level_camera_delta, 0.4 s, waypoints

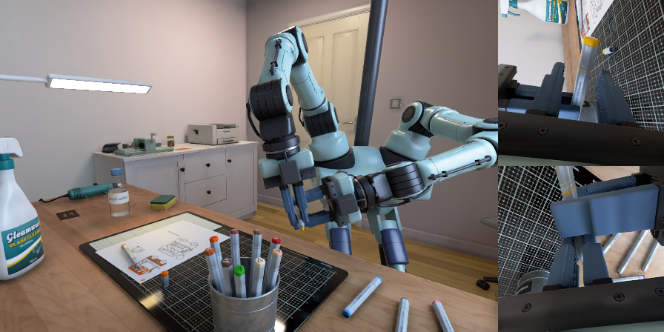R 93 192 500, 24 97 -1, 97 -24 0, 12. L 95 200 541, -95 31 0, 31 95 0, 39. Camera 1008, 0 18 98, 100 0 0

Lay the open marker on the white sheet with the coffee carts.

R487504501500500500488 L509495500500500500499
